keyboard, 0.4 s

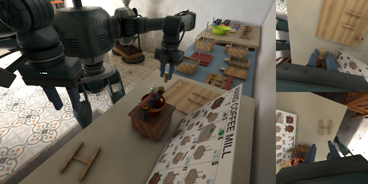R -181 239 255, -1 100 0, -100 -1 9, 40. L 122 330 540, 0 100 1, 77 1 -64, 28. Base. Camera 512, -1 62 79, 100 2 0

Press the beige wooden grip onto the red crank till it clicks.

L> a33 r64 s59 q2 x27
